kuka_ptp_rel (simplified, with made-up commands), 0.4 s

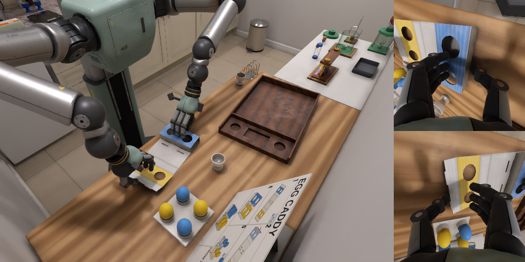R joints -38 117 23 109 -55 29 37, 463 -369 944, -1 31 -95, -5 95 31, 39, tips 0 -29 145, 23 28 147, 0 28 146, -23 28 146. L joints 99 16 -108 108 -44 1 96, 451 -120 915, 2 -48 -87, -5 87 -48, 40, tips 0 30 145, 23 -28 147, 0 -28 146, -23 -28 146. Torso joints 709. Base. Camera 845 -618 1579, -38 58 -72, 83 55 0

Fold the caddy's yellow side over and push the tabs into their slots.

R: PTP_REL {A1 -3.11, A2 -5.58, A3 -1.47, A4 -9.58, A5 4.44, A6 14.32, A7 -9.01}
R: GRIP(39.3)
L: PTP_REL {A1 0.00, A2 0.05, A3 0.00, A4 0.03, A5 0.01, A6 0.00, A7 -0.03}
L: GRIP(37.3)
